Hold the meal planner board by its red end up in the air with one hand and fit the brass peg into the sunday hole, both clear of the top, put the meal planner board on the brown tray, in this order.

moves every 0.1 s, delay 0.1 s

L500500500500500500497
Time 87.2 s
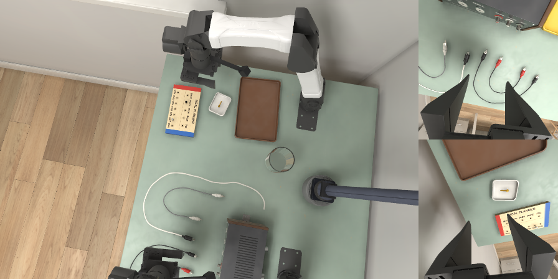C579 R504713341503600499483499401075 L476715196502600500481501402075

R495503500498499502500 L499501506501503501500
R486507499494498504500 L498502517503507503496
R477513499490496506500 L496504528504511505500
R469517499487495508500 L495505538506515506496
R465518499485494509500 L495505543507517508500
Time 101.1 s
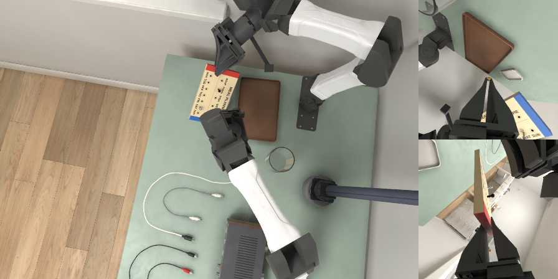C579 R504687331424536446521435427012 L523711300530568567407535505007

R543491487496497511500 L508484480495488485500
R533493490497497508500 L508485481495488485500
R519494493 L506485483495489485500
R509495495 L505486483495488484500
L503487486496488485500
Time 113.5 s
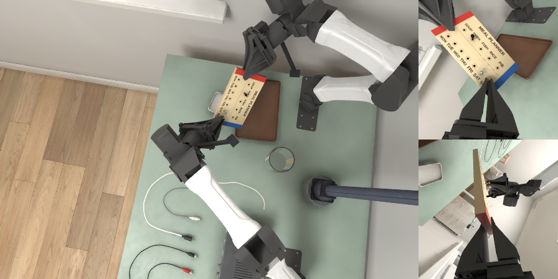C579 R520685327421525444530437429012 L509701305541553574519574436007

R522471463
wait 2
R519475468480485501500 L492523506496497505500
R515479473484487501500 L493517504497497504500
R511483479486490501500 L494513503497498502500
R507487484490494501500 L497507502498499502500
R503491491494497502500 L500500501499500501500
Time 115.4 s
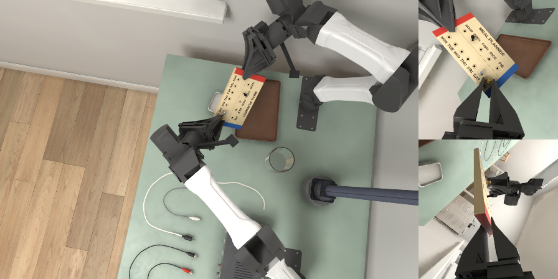C579 R520686328421527445529437428012 L509700304541553574520574436018

L503489490
R500494497499498502500 L503483482
R504498497499497498500 L499480473
R508503498499497493500 L496479467
R512507497498497488500 L494477459
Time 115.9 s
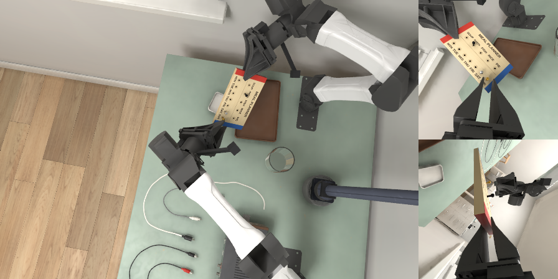C579 R521687328422530444527436428012 L509695297542553574520574436018

R515510497498497485500 L494475454
R517510498498497484500 L496477459
R517511498498497484500 L498483470
R517511498498497484500 L500490483
R516511498497498484500
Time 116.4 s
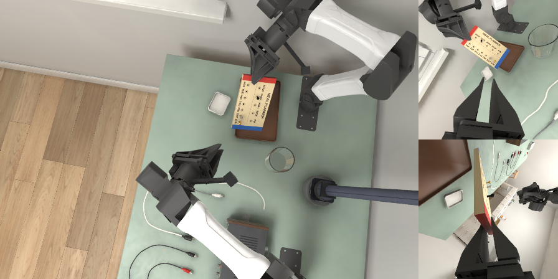C579 R529695327436550441511430429012 L506686279542553574520574436018

R512508498497499487500
R508504498497499491500
R504499498497500495500
hold
hold
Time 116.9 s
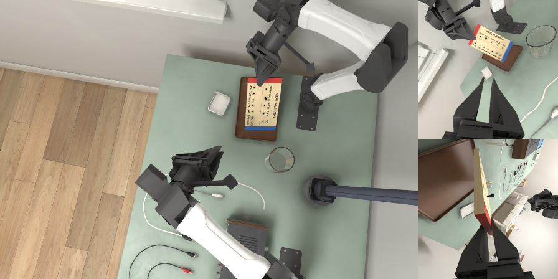C579 R534700328448560440500429429012 L506686278542553574520574436018

R499495497
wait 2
R495508496494499502500
R491521496491498504500
R493525494
R496517492
R498508493
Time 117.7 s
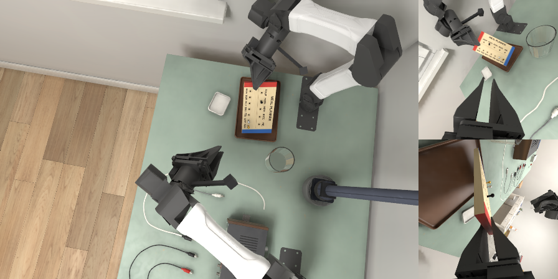C579 R532708328447556436504426433012 L506686278542553574520574436018

R499504494496501501511
R500502495497500500500
R500502496499500499525
R501509497502500495500
R503517498506500492520
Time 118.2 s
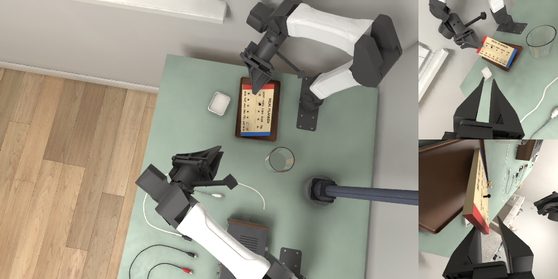C579 R532712327448557436504427432037 L506686278542553574520574436018

R504525500509499490500
R504530501510499490505
R503532502509500491500
R504531503507500492500
R503525502505501495500
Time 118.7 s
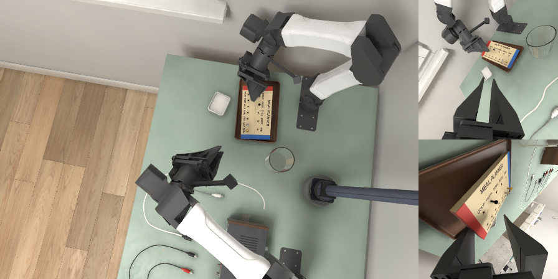C579 R533726328459574446494439421062 L506686278542553574520574436018

R502518501503501497500
R501510499
R500504499500500499500
hold
hold
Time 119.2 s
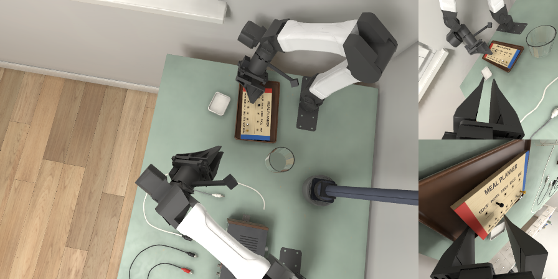C579 R534733329462578450492444418062 L506686278542553574520574436018

hold
R500499501
R500499503
R500499506
R500498508
R500498510
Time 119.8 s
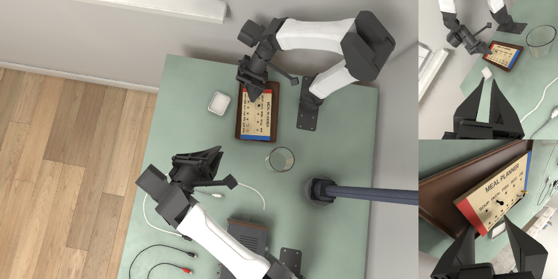C579 R535733331462578450491444418062 L506686278542553574520574436018

R500496510
R500491508
R499484504
R499477502
R499469501
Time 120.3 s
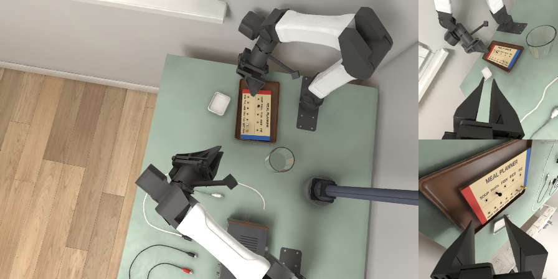C579 R535729335463578450491443418062 L506686278542553574520574436018

R499460500
R499455499
R500458499
R500467499
R500480498
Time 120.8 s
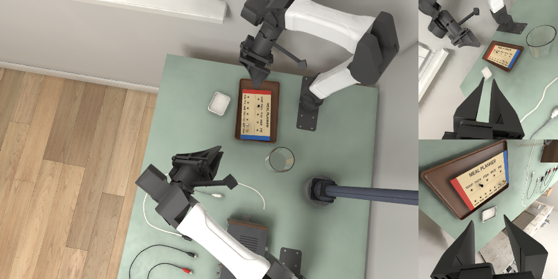C579 R535711335463578450491444418062 L506686278542553574520574436018

hold
hold
hold
hold
hold
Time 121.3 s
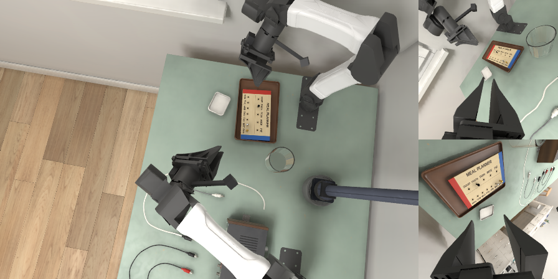C579 R535708335463578450491443418062 L506686278542553574520574436018

hold
hold
hold
hold
hold
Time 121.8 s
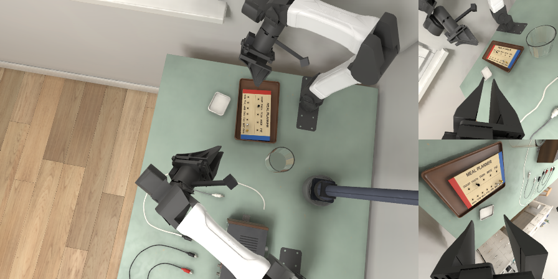C579 R535708335463578450491444418062 L506686278542553574520574436018

done
